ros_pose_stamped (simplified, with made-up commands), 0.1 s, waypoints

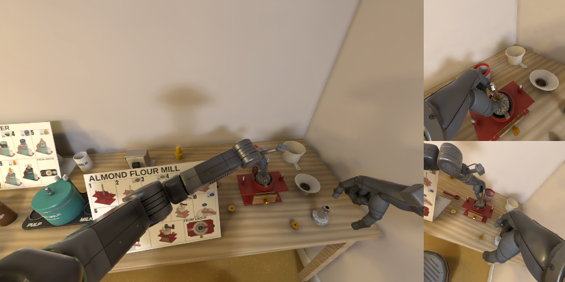R 388 -252 283, -7 25 -97, 96 26 0, 45, tips 15 6 124, 15 87 125, 6 44 74, -9 40 66, -21 39 59. L 595 -73 160, 5 -42 -91, -99 -10 -1, 7, tips 16 -30 124, 16 -60 126, 7 -45 63, -10 -43 56, -22 -42 51. Base. Camera 80 18 693, 75 19 -63, 24 -97 0
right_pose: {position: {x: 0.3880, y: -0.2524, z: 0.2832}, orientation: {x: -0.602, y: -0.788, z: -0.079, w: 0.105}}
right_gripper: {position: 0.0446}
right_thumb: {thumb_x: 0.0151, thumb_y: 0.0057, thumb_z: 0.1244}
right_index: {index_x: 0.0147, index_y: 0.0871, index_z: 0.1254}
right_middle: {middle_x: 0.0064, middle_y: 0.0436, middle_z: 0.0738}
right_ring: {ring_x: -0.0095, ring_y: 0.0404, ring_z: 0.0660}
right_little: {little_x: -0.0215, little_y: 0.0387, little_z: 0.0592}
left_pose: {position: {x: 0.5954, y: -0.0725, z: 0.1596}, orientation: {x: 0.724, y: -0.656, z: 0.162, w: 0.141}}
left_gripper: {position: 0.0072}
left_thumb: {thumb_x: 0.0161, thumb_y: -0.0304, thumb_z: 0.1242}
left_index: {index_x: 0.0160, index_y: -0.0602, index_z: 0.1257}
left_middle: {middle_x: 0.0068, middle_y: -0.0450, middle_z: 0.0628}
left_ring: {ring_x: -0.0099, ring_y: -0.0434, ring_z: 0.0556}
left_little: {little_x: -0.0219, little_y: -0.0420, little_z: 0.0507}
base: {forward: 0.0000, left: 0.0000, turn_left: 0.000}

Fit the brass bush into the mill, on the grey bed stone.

right_pose: {position: {x: 0.3879, y: -0.2524, z: 0.2828}, orientation: {x: -0.606, y: -0.785, z: -0.080, w: 0.105}}
right_gripper: {position: 0.0444}
right_thumb: {thumb_x: 0.0150, thumb_y: 0.0058, thumb_z: 0.1244}
right_index: {index_x: 0.0147, index_y: 0.0870, index_z: 0.1254}
right_middle: {middle_x: 0.0064, middle_y: 0.0436, middle_z: 0.0739}
right_ring: {ring_x: -0.0095, ring_y: 0.0405, ring_z: 0.0654}
right_little: {little_x: -0.0213, little_y: 0.0387, little_z: 0.0593}
left_pose: {position: {x: 0.5948, y: -0.0726, z: 0.1336}, orientation: {x: 0.722, y: -0.658, z: 0.160, w: 0.144}}
left_gripper: {position: 0.0000}
left_thumb: {thumb_x: 0.0169, thumb_y: -0.0413, thumb_z: 0.1212}
left_index: {index_x: 0.0167, index_y: -0.0495, index_z: 0.1213}
left_middle: {middle_x: 0.0068, middle_y: -0.0450, middle_z: 0.0627}
left_ring: {ring_x: -0.0101, ring_y: -0.0428, ring_z: 0.0558}
left_little: {little_x: -0.0212, little_y: -0.0410, little_z: 0.0513}
base: {forward: -0.0001, left: -0.0001, turn_left: 0.000}
